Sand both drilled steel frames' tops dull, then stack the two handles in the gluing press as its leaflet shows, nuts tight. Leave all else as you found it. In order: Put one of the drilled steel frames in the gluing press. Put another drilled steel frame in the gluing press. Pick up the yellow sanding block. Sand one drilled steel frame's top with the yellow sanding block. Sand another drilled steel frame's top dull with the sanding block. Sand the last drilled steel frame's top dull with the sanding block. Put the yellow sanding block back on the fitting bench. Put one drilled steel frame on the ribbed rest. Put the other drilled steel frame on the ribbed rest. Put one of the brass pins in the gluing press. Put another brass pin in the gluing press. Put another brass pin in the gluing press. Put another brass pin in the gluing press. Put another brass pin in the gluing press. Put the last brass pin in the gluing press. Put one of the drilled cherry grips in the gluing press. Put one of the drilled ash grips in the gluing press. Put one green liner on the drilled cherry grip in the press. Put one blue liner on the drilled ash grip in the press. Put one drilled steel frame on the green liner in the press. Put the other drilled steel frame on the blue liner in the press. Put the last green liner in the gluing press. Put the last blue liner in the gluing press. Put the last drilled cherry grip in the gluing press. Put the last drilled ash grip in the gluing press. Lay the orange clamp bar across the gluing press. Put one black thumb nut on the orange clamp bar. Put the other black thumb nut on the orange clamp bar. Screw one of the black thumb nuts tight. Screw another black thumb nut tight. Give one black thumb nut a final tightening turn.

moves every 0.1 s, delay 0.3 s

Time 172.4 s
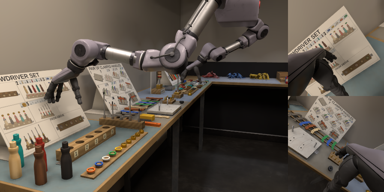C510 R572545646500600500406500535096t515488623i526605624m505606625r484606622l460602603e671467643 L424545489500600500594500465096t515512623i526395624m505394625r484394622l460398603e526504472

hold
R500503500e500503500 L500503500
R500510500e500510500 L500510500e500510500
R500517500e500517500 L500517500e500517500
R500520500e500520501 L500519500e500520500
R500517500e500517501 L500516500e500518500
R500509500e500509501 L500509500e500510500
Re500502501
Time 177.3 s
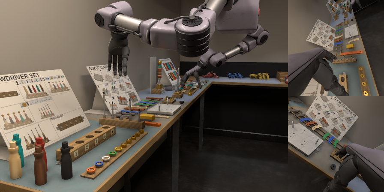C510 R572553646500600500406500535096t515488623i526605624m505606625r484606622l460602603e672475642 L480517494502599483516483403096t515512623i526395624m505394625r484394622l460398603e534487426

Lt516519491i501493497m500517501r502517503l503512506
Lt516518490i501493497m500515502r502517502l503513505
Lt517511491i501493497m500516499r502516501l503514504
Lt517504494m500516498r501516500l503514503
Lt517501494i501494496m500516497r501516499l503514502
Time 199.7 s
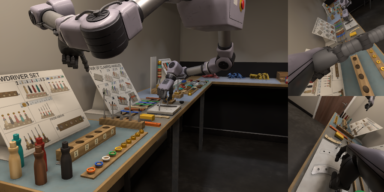C510 R531570613497600503442501419018t516523608i523569610m505543574r489540566l473538559e609509594 L438517475499599483497483402075t622498533i530357597m505459564r489462559l473464555e478487398

R455499465499499499500
R454499466499499499500
R455500466
R454499466499499500500
R456500466499499500500
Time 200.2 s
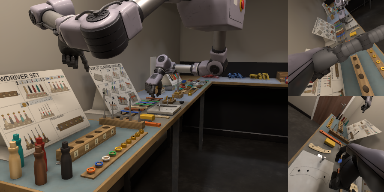C510 R511562598498600502442501418018t516523608i523569610m505543574r489540566l473538559e594517586 L438517475499598483497483402075t622498533i530357597m505459564r489462559l473464555e478487398

R456499466499499500500
R455500466
R456500467500499500500
R457502467499499499500
R467511475
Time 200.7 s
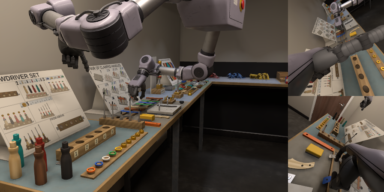C510 R488562580499600501444500417018t516523608i523569610m505543574r489540566l473538559e571522571 L438517475499598483497483402075t622498533i530357597m505459564r489462559l473464555e478487398

R478521484
R491528493
R497527497
R501517500
hold
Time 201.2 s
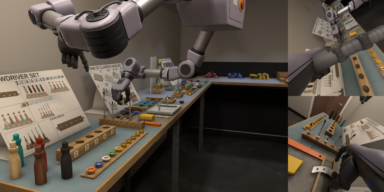C510 R470567565501600500445500417018t516523608i523569610m505543574r489540566l473538559e554519561 L438517475499598483497483402075t622498533i530357597m505459564r489462559l473464555e478487398

R500501501
hold
hold
R500508500
R500517500
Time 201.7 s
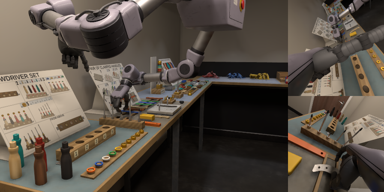C510 R469574565500600500445500417018t516523608i523569610m505543574r489540566l473538559e553519561 L438517475499599483497483402075t622498533i530357597m505459564r489462559l473464555e478487398

R500518500
R500514501
R500507501
hold
hold
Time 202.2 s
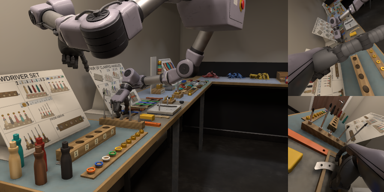C510 R469580565500600499445500417018t516523608i523569610m505543574r489540566l473538559e553519561 L438517475499599483497483402075t622498533i530357597m505459564r489462559l473464555e478487398

Rt500502500i500498500
Rt500505500i500495500
hold
Ri500495500
Ri500495500
Rt500501500i500497500
Rt500498500i500499500
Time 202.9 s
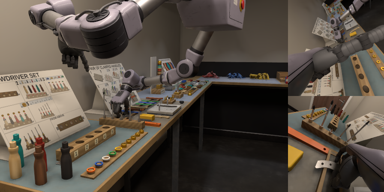C510 R469581565500600500445500417012t516527608i523565610m505543574r489540566l473538559e553519562 L438517475499599483497483402075t622498533i530357597m505459564r489462559l473464555e478487398

Rt500502499i500496498m500500499r500500499l500500499
Rm500500498r500500498l500500498
Rt500504499i499495498m500500497r500500497
Rt500505499m500500497l500501498
Rt500506498i499494497r500500498l500501498
R500498500t501507498i500493497m500500498r500501498
R500485500i499492497m500500498r500501498l500500498
